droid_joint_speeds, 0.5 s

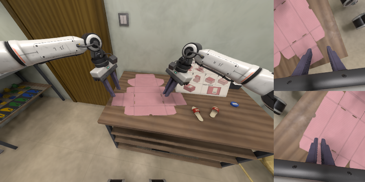R joints 84 36 -78 77 -87 90 -73, 550 -178 816, -1 21 -98, 92 39 7, 11. L joints 102 31 -100 80 -71 80 -66, 533 121 853, -1 -20 -98, -92 39 -7, 48. Torso joints 233. Base. Head 0 43. Camera 153 0 1207, 73 0 -68, 0 -100 0

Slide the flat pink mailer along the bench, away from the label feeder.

[-0.05, -0.05, 0.05, -0.61, 0.01, -0.20, 0.65, 1.00, -0.20, -0.39, -0.11, -0.66, 0.05, -0.36, 0.94, 1.00, -0.001, 0.000, 0.000, 0.000, 0.00, 0.00]
